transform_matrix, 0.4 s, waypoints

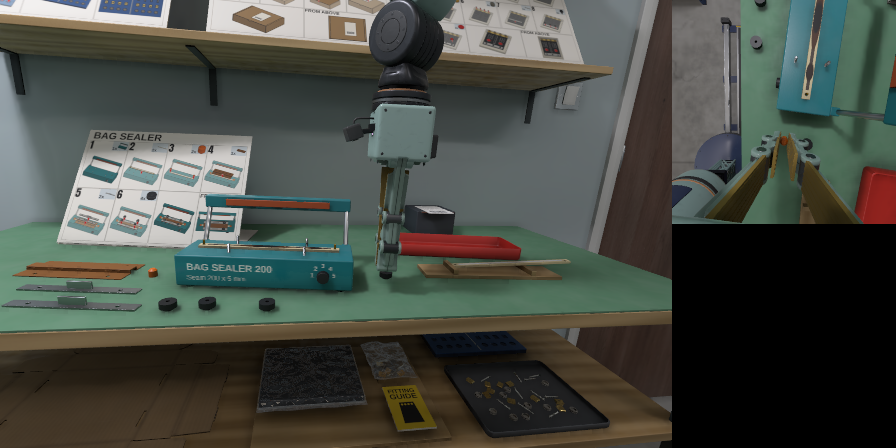R 379 -400 63, 1 0 -100, -13 -99 0, 14. Base. Camera 540 101 237, -14 -96 -23, -99 13 4
matrix: 0.992 -0.129 0.013 0.379 -0.129 -0.992 -0.002 -0.400 0.013 0.001 -1.000 0.063; gripper: 0.014
base: 0.000 0.000 0.000

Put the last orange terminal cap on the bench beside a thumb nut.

matrix: 0.992 -0.128 -0.001 0.369 -0.128 -0.992 0.001 -0.396 -0.001 -0.001 -1.000 0.029; gripper: 0.008
base: -0.001 0.000 0.000
